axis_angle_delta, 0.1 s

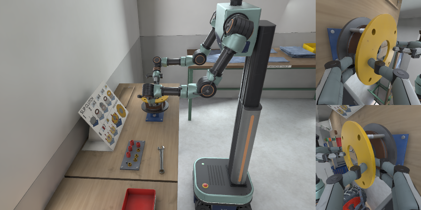R 530 -75 1007, 1 79 -61, 1 -61 -79, 6, tips 0 -11 143, 12 12 145, -12 12 145. L 529 80 1010, 1 -75 -67, 0 -67 75, 6, tips 0 7 142, 12 -16 146, -12 -16 145. Base. Camera 345 1325 1699, 11 -86 -50, -99 -10 -4

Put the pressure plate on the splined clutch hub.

right position: -0.1 0.0 -0.4; rotation: -0.98 -0.21 -0.02 0.3; gripper: 0.0; thumb: 0.0 0.7 -0.2; index: 0.0 -1.8 -0.9; middle: 0.0 -1.8 -0.9
left position: -0.1 0.1 -0.4; rotation: 0.96 -0.28 -0.10 0.4; gripper: 0.0; thumb: 0.0 -0.3 -0.1; index: 0.0 1.4 -0.7; middle: 0.0 1.4 -0.7
base: 0.0 0.0 0.0
